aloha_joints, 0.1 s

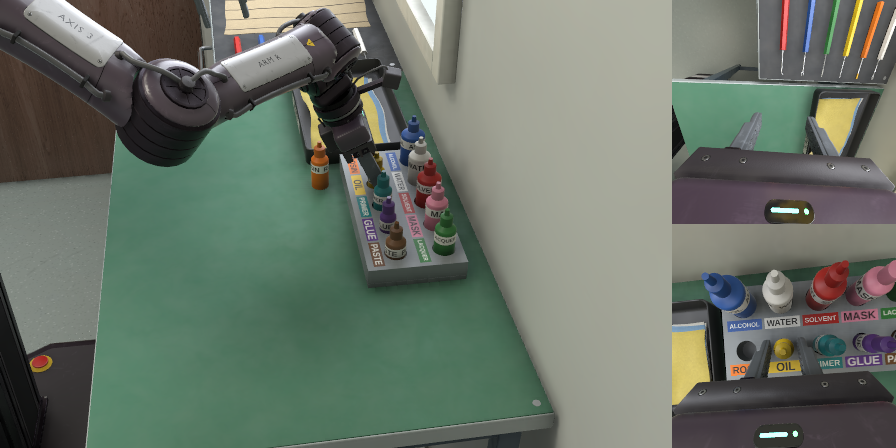R joints 52 20 -70 75 -58 -50 118, 583 -54 853, 42 0 -91, 0 -100 1, 35. L joints 98 86 -115 128 -66 -17 38, 373 332 950, 21 -1 -98, 98 0 21, 60. Torso joints 804. Base. Camera 383 -1126 1610, 10 78 -62, 99 -13 -1
[1.713, 1.506, -2.015, 2.232, -1.151, -0.305, 0.665, 0.55, 0.916, 0.354, -1.227, 1.310, -1.008, -0.880, 2.066, 0.32, 0.804, 0.000, 0.000, 0.000]

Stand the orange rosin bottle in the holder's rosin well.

[1.713, 1.506, -2.015, 2.232, -1.151, -0.305, 0.665, 0.55, 0.915, 0.356, -1.222, 1.318, -1.019, -0.884, 2.073, 0.36, 0.804, 0.000, 0.000, 0.000]
